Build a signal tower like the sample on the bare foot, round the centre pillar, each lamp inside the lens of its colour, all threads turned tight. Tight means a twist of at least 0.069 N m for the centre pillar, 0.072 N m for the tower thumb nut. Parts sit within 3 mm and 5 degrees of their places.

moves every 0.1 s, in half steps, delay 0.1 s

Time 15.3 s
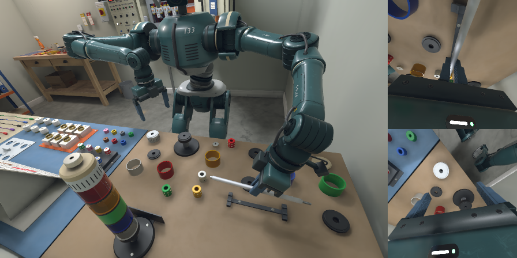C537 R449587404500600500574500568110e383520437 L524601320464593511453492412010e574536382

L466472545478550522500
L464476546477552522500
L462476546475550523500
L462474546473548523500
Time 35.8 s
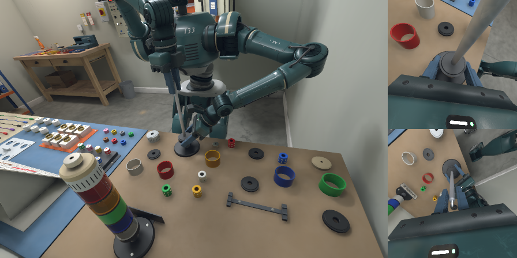C537 R476557384500600500556501583020e435478442 L475611385426567507508500600055e586548390

R500500498500408498500e474512486
R500500500500386500500
R500498498498382499500
R498500500498380499500
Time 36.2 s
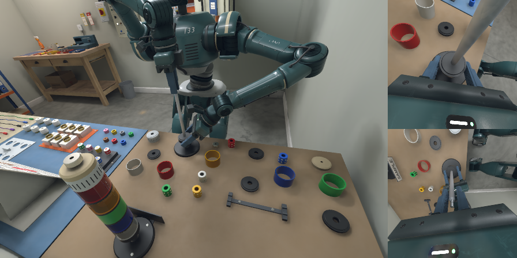C537 R476557384500600500494500600020e428482438 L475611385426567507508500600055e586547390

R498500499498382499500
R500500500500382500500
R500500500500382500500
R500500500498382499500
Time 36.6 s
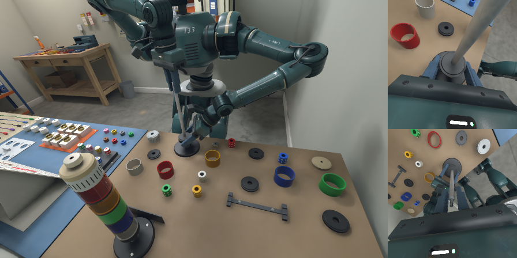C537 R476557384500600500419499559020e422488433 L475611385426567507508500600055e586547390

R498500499498382499500
R500500498500382498500e483526488
R500500500500382498500
R500500500498382499500
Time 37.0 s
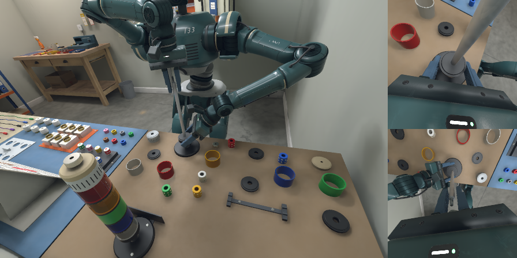C537 R476557384500600500403500477020e418494430 L475611385426567507508500600055e586547390

R498500500498382499500
R500500500500382500500
R500500500500382500500e493524489
R500502498500382498500
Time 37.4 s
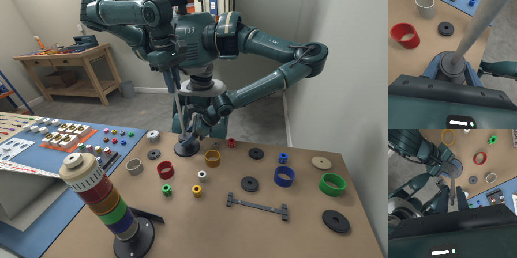C537 R476556384500600500455500411020e415500427 L475611385426567507508500600055e586547390

R498502500498382499500
R498500499498382499500
R500500500498382499500e496522491
R500500498500382498500
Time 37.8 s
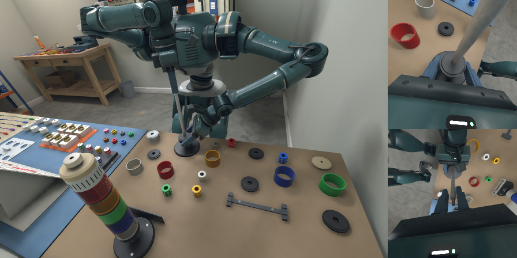C537 R476557384500600500540500408020e414506425 L475611385426567506508500600055e586547390

R500500500500382500500
R500500500498382500500e499516494
R500500500498380499500
R498500499500380498500
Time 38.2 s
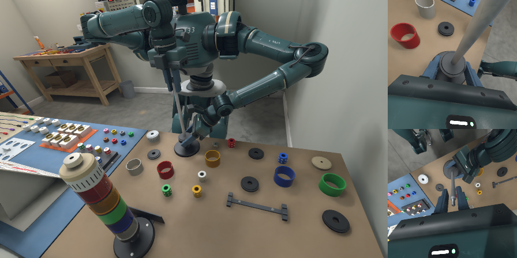C537 R476557384500600500592500461020e413509424 L475611385426567506508500600055e586547390

R498502499500382498500
R500500500498382500500
R500500500498390500480
R500500500500430500500
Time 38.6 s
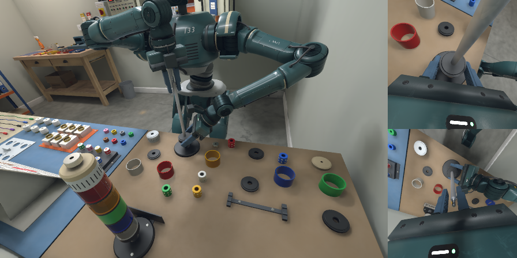C537 R476556384500600500584500554020e413514423 L475611385426567506508500600055e586547390

R500502498500474500500
hold
R500502500500508498500
R500502500501548498500e497488505
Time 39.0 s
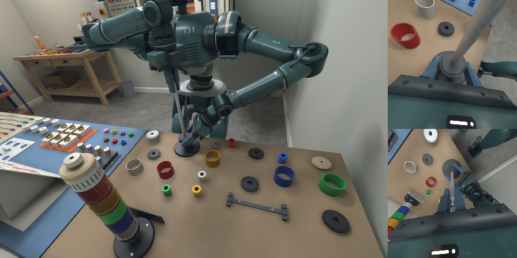C537 R476557384499600500571501570011e413514422 L475611385426567506508500600055e586547390

R500502500502592500500
R500502500502614500500
R498502500502616500500
R498502499504616499500
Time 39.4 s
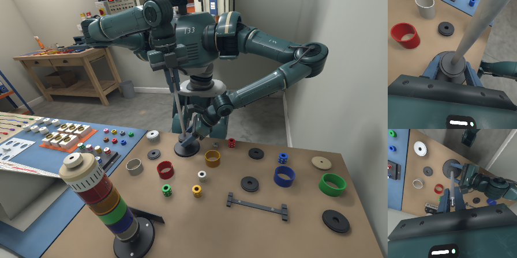C537 R476557384499600499597501523011e413511423 L475611385426567506508500600055e586548390

R498502499504618499500
R500502500502618500500
R498502500502618501500e504476507
R498502500502618501500
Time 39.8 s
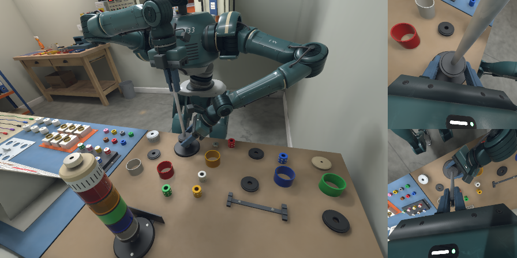C537 R476556384500600499574500433011e414506425 L475611385426567506508500600055e586547390

R498502500502618501500
R498502500502618501500
R496502501504618501500
R496504501504618501500e509472512
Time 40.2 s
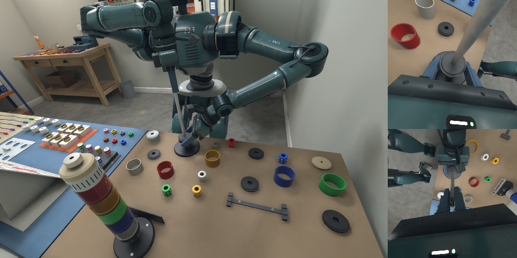C537 R476556384500600499496499400011e414502427 L475611385426567506509500600055e586547390

R499504502504616501500
R499504502504616501500
R499504504504618501500
R499504504504618501500
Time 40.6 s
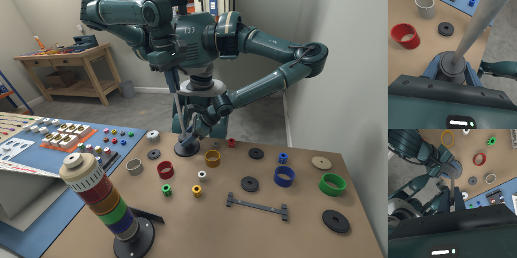C537 R476556384501600499429499430011e416497429 L475611385426567506509500600055e586547390

R499504504504616501500
R501504504504616501500
R501504504504618501500e522470515 L498500499500498500500
R501504504504616499500
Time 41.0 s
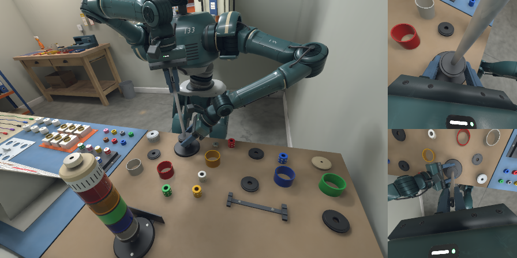C537 R476556384500600499400500509011e419492432 L475611385426567506509500600055e586547390

R501504504504616499500
R501504504504618501500
R503506503502618501500
R501506504502616501500e536472522
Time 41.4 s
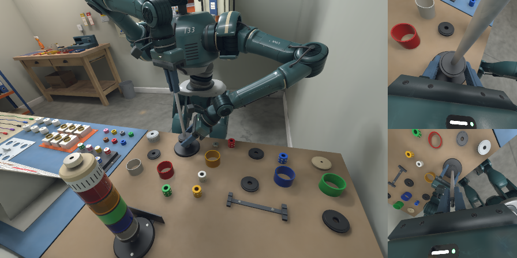C537 R476556384500600500442500581011e424486435 L475611385426567506508500600055e586547390

R501506504502616501500
R503506503502618501500
R503506503503610503500
R500506502502568501500
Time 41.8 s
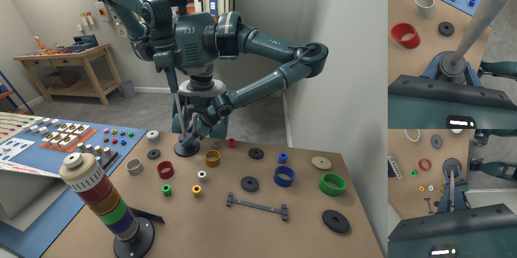C537 R476556384501600499534501594011e433479441 L475611385426567506508500600055e586548390

R500506502502526501500
hold
hold
R502506501502498500510
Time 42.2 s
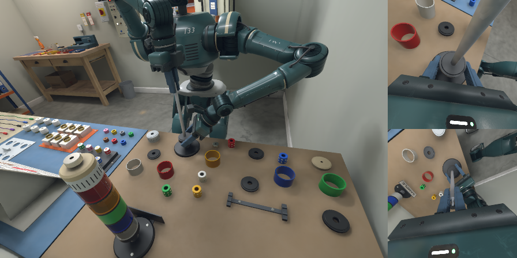C537 R476556384500600499554501584011e434478442 L475611385426567506508500600055e586548390

R502506501502498500509
hold
hold
R500500500500490502500
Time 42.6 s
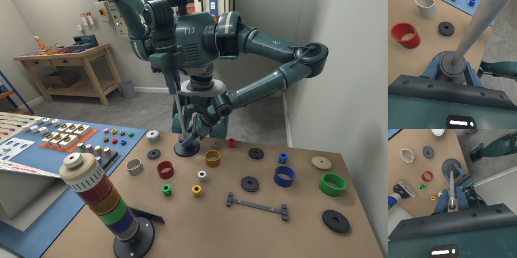C537 R476557384500600499553500585020e434478441 L475611385426567506508500600055e586548390

R498500500500450500500
R498500500500408498500
R498500500500388498500
R500498500498384500500
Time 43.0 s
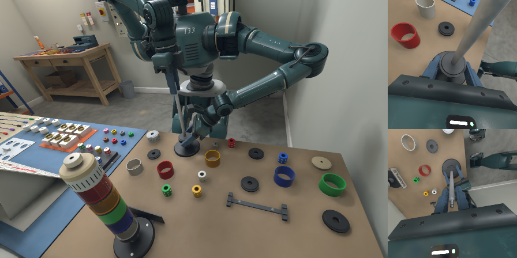C537 R476557384500600500521500598020e431480439 L475611385426567506508500600055e586548390

R500498500498384500500
R500500500500384498500
R500500498500384498500
R500500500498382499500e478524485
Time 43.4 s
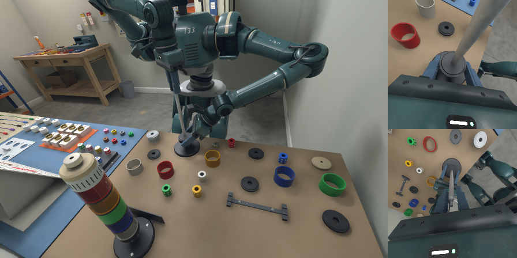C537 R476557384500600500440500580020e424486435 L475611385426567506508500600055e586548390

R498500500498382499500
R498500500500382498500
R500500500500384498500
R500500500498384499500
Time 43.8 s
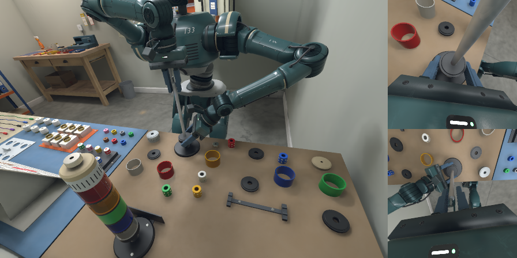C537 R476557384500600500400500495020e418494430 L475611385426567506508500600055e586547390

R500500500498384500500e489524488
R498500499498384500500
R500500498498384499500
R498502500500390498480
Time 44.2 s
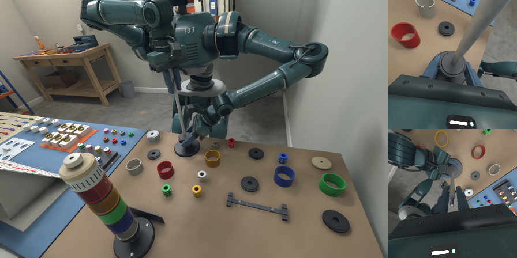C537 R476557384500600500438499421020e415500428 L475611385426567506508500600055e586547390

R500500500500430500500
R500500500500474500500
hold
R500500502502506500500
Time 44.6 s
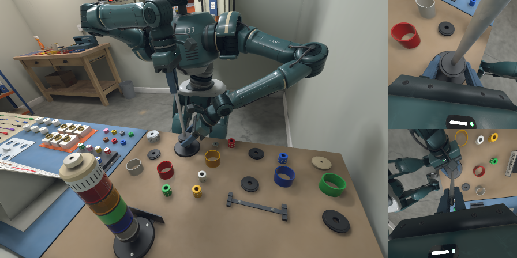C537 R476557384500600499476499403011e415502427 L475611385426567506508500600055e586547390

R502500501502542500500e506484507
R500500502502580500500
R502500501502596500500
R500500500502600500500
